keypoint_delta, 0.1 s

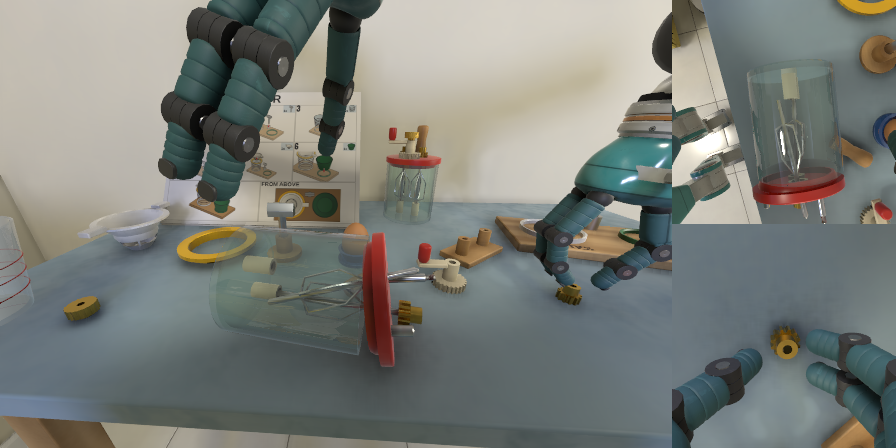R 287 157 237, -11 99 0, -97 -11 22, 27, tips 0 -22 146, 12 22 146, -12 21 146. L -34 14 181, -34 93 13, 36 0 93, 126, tips 0 75 145, 12 -74 147, -12 -74 147. Base. Head -6 22. Camera 196, 0 38 93, 100 0 0

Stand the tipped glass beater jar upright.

R498471502521503486475497501t500485500i500515500m500515500 L539522506478497500505499491
